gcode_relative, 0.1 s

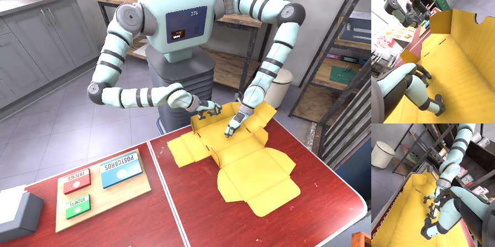R 440 -44 92, 8 24 -97, 29 92 26, 28, tips 13 11 90, 13 67 92, 5 37 62. L 499 38 1, 1 0 -100, -35 94 -1, 29, tips 13 -11 90, 13 -68 91, 5 -37 62. Base. Camera 875 -333 636, -62 24 -75, 41 91 -5

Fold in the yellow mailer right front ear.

T1 G91 G1 X0.0 Y0.0 Z0.0 A0.0 B0.0 C0.0 S28.0
T2 G91 G1 X0.0 Y0.0 Z0.0 A0.0 B0.0 C0.0 S31.6
